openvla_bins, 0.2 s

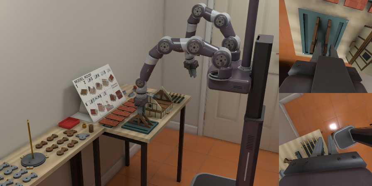R 395 -130 2362, 25 80 55, 77 17 -61, 18. L 12 138 2018, 0 93 37, 45 -33 83, 28. Base. Camera 948, 0 -93 -37

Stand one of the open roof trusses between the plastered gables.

128 128 128 128 128 128 48 128 130 129 128 128 128 77 128 128 128
